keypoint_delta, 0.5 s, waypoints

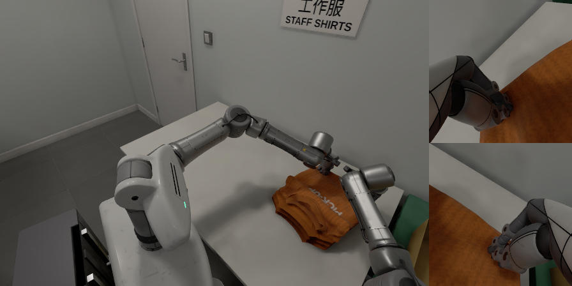R 591 723 521, -3 100 -2, 85 4 53, 0, tips 19 51 132, 27 56 136, 5 43 130, -11 51 131. L 501 728 674, -3 100 -2, -85 -3 -52, 0, tips 19 -50 132, 26 -55 136, 6 -46 132, -11 -51 131. Base. Camera 792, -1 63 78, 100 2 0

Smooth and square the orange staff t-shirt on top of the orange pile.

R508502505t504531482i492474487m500498499r500500500 L507504505497499497505499502t504466480i493525488m500505497r500500500 B500500500
